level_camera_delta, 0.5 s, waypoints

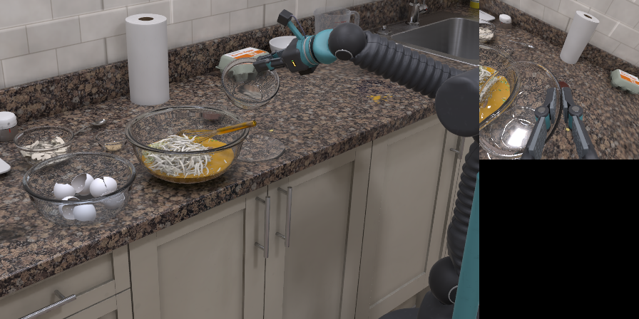R 58 513 1566, -74 39 55, 44 -33 83, 8. Camera 1633, 0 44 90, 100 -1 0

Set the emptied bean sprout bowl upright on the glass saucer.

R545573530431508507492
